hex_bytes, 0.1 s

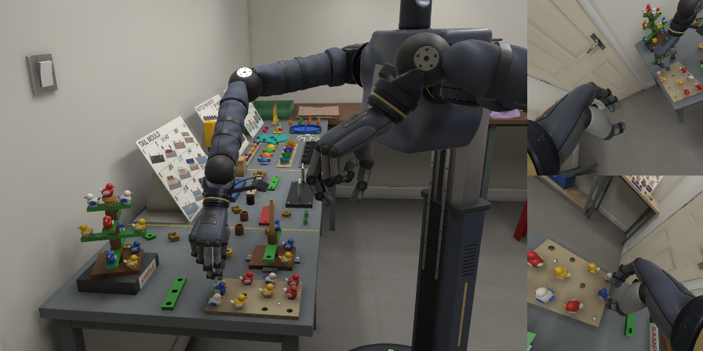R -115 501 878, 1 100 0, -21 0 -98, 27, tips 15 26 124, 23 68 125, 7 68 125, -10 41 66, -21 39 60. L 111 243 640, 0 100 0, 100 0 1, 28, tips 14 -25 125, 23 -68 125, 6 -68 125, -10 -40 66, -21 -39 60. Base. Camera 1374, -1 31 95, 100 3 0

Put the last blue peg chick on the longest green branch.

800800800800800800B7D800800800800800800800800800800800800800800800800800800800800800B56800800800800800800800800800800800800800800800800800800
